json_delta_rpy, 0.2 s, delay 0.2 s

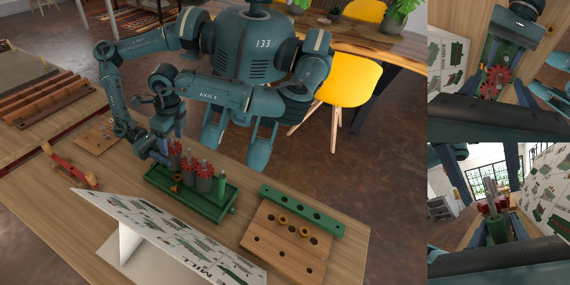R 440 -99 910, 16 99 -1, 99 -16 1, 47. L 441 -96 975, 1 0 -100, -100 2 -1, 70. Base. Camera 846 181 1475, -66 -24 -72, -38 92 5

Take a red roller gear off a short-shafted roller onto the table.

{"right": {"grip": 0.34}, "left": {"position": {"x": 0.7, "y": 0.1, "z": -4.0}}}
